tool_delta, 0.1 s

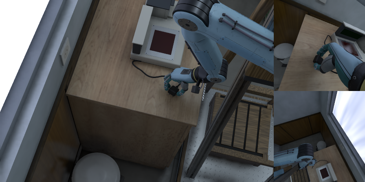R 232 1336 644, -12 97 -19, -84 1 55, 36, tips 16 25 123, 23 76 125, 6 76 124, -10 40 65, -21 39 58. Camera 1379, 5 90 43, 100 -6 0

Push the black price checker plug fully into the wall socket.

R493500505500500500517t499488501i500504500m500505501r500500502l501500501
